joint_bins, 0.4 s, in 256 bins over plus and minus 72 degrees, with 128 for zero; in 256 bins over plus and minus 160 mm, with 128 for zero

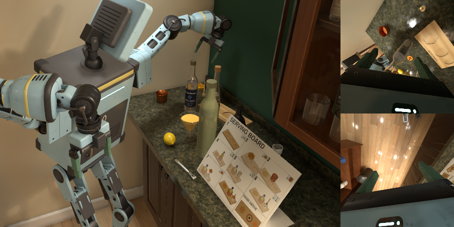R joints 3 132 27 111 132 -85 34, 367 -338 1241, 0 0 -100, 0 100 0, 110. L joints 18 117 -36 50 126 -112 -133, 147 751 1180, -33 -29 -90, 92 11 -38, 100. Torso joints 490. Base. Camera 979 -876 1891, -46 72 -52, 83 55 2

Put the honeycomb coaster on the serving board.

128 128 128 128 128 128 128 255 140 123 106 136 115 164 133 225 128 128 128 128
